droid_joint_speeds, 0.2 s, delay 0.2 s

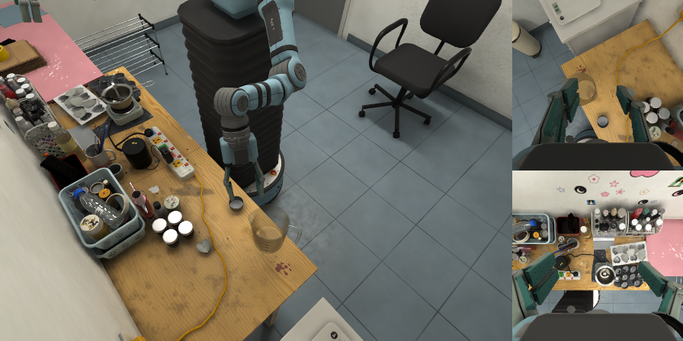R joints 85 0 46 0 -111 0, 612 -212 532, 33 0 -94, 0 -100 0, 120. L joints 28 48 82 21 -96 49, 430 574 323, 21 43 -88, 88 -48 -2, 62. Torso joints 487. Camera 668 895 976, -38 -44 -82, -76 65 0

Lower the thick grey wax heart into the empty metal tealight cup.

[0.02, 0.00, -0.04, 0.00, 0.03, 0.00, 0.00, 0.61, -0.60, -0.73, -0.65, 0.30, -0.51, 0.49, 0.000]
